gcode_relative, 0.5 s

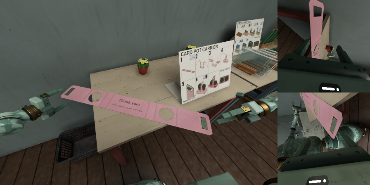R 323 -443 869, 7 89 -45, 10 -46 -88, 95. L 608 327 868, 79 -53 -31, 23 -22 95, 90. Base. Head -11 47. Camera 179 -16 1290, 67 -14 -73, -20 -98 0

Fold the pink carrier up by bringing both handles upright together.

T1 G91 G1 X-5.2 Y-12.1 Z-12.1 A15.4 B2.1 C-12.9 S95.3
T2 G91 G1 X-4.8 Y6.5 Z-9.8 A-10.1 B-8.4 C-14.0 S90.0
